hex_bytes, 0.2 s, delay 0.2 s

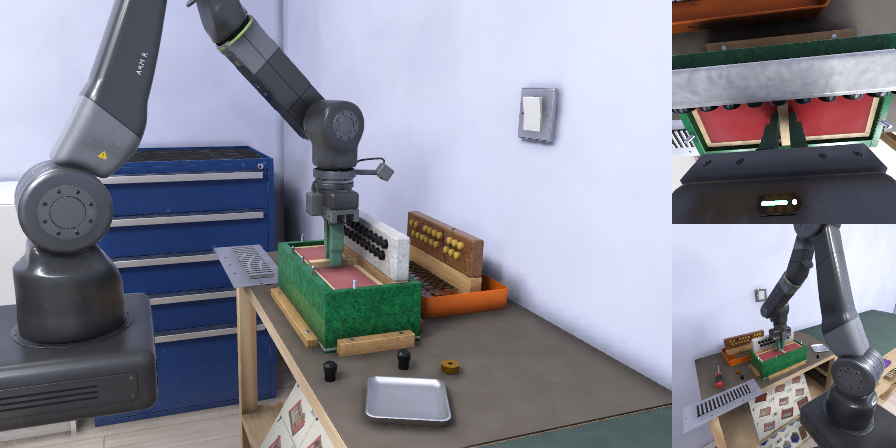R 0 285 959, 0 100 0, 33 0 -94, 13. Base. Camera 387, 0 23 97, 100 -1 0

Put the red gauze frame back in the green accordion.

7F97FA7F8800800800AF1800800800
